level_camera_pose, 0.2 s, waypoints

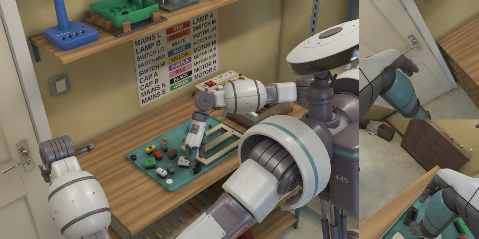R 13 1177 1424, 0 100 -1, -51 0 -86, 34, tips 21 21 153, 21 96 155, 9 54 93. L -435 961 1053, 0 100 0, 65 0 -76, 119, tips 21 14 152, 30 -130 154, 6 -130 154. Base. Camera 1249, -3 56 83, 100 5 0
R503794606500600499449500414034t500500500i500500500m500500500 L391740513500600500565500424119t500500500i500500500m500500500 B500500500

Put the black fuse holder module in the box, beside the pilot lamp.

R503796606500600500449500414034
